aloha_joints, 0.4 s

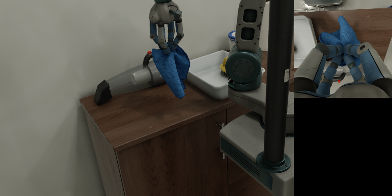R joints -10 -35 -14 101 0 92 3, 404 212 254, 0 0 -100, 74 67 1, 7, tips 0 -12 158, 15 0 159, 0 15 158, -15 0 159. Torso joints 491. Camera -618 726 694, 81 -32 -48, -43 -89 -13
[-0.177, -0.615, -0.250, 1.771, 0.002, 1.613, 0.049, 0.05, 0.000, -0.012, 0.158, 0.015, 0.000, 0.159, 0.000, 0.015, 0.158, -0.015, 0.000, 0.159, 0.491]

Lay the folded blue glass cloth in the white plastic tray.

[-0.016, -0.622, -0.419, 1.813, 0.012, 1.749, -0.127, 0.00, 0.000, -0.001, 0.153, -0.002, 0.000, 0.150, 0.000, 0.001, 0.151, 0.002, 0.000, 0.151, 0.491]
